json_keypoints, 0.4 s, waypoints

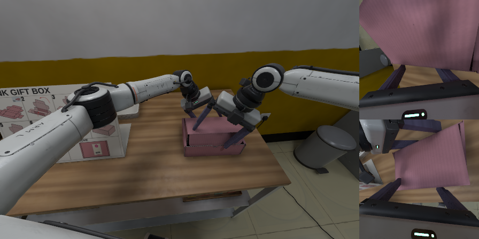R 477 -37 857, -4 37 -93, -17 -92 -36, 123. L 630 -34 788, 12 -52 -85, -20 82 -53, 96. Base. Head 12 46. Camera 149 16 1264, 68 14 -72, 20 -98 0
{"right": {"points": [481.8, -81.2, 968.9, 489.8, 28.8, 883.1, 465.2, -102.7, 831.8]}, "left": {"points": [615.5, 28.0, 889.2, 618.7, 13.8, 756.7, 641.8, -81.8, 818.3]}, "base": [0.0, 0.0, 0.000], "head": [0.201, 0.800]}

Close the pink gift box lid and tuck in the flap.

{"right": {"points": [485.5, -67.1, 964.8, 494.5, 26.6, 862.6, 465.3, -107.4, 833.3]}, "left": {"points": [615.4, 26.9, 889.2, 618.3, 12.7, 756.7, 640.7, -83.1, 818.3]}}
